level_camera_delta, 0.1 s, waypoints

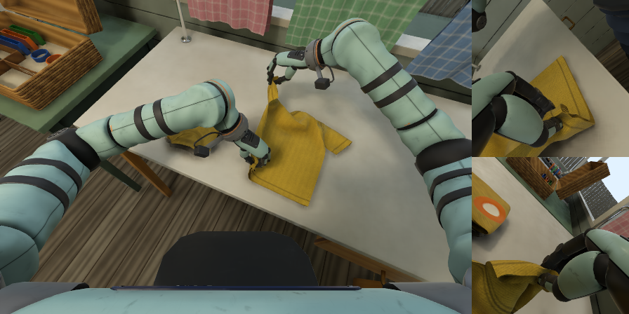R 110 379 443, -20 97 13, -82 -24 53, 0, tips 13 39 102, 19 49 105, 4 47 104. L 43 442 219, 0 100 0, -97 0 26, 0, tips 12 -38 101, 15 -50 105, 3 -47 104. Base. Head 0 54. Camera 1349, 0 88 47, 100 0 0

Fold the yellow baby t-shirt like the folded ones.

R469528518503479506501t504523487i497479490m500491495 L478513511500498500500t504478487i502520491m501507496 B500500500 E500499
